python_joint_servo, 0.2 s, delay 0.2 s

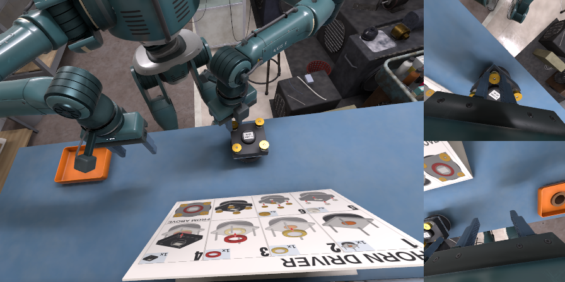R joints 103 47 -93 110 -80 94 -97, 426 -189 163, 0 -1 -100, -36 -93 1, 68. L joints 84 26 -84 102 86 -94 -96, 430 65 90, 0 0 -100, -16 99 0, 22. Torso joints 388. Base. Camera 705 -56 587, -45 8 -89, 41 90 -13
right.servo_j([1.790, 0.827, -1.618, 1.916, -1.400, 1.634, -1.687])
right.gripper.move(0.068)
left.servo_j([1.472, 0.461, -1.467, 1.783, 1.498, -1.648, -1.670])
left.gripper.move(0.022)
torso.move(0.388)
base.move(0.000, 0.000, 0.000)

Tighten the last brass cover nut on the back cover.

left.servo_j([1.471, 0.461, -1.467, 1.783, 1.498, -1.648, -1.650])
left.gripper.move(0.033)
